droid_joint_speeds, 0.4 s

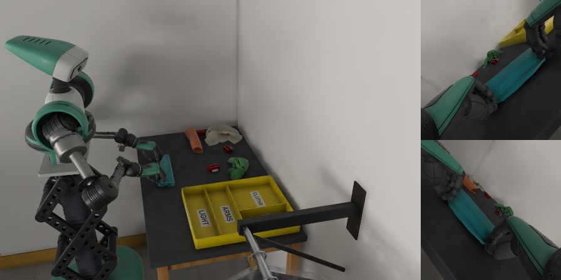R joints 38 48 -89 124 -22 -57 84, 366 -29 24, 34 15 -93, 86 35 37, 0, tips 15 38 125, 21 51 126, 4 52 125, -13 52 122, -29 54 110. L joints -30 22 -11 129 0 -34 13, 370 152 21, 36 -8 -93, -90 23 -37, 0, tips 16 -39 124, 21 -54 126, 4 -53 125, -13 -52 122, -29 -54 110. Torso joints 344. Base. Camera 329 -1633 1069, 16 87 -47, 98 -19 -3

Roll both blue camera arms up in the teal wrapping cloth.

[-0.02, 0.01, 0.00, 0.04, -0.02, -0.03, 0.00, 0.76, -0.002, -0.030, 0.004, 0.001, 0.024, 0.000, -0.001, 0.021, 0.000, 0.003, 0.016, -0.003, 0.004, 0.020, -0.001, -0.06, 0.00, 0.01, 0.04, -0.02, 0.01, 0.00, 0.75, -0.002, 0.030, 0.004, 0.000, -0.023, 0.001, 0.000, -0.022, 0.002, 0.001, -0.018, 0.000, 0.004, -0.020, -0.003, 0.000, 0.000, 0.000, 0.000]
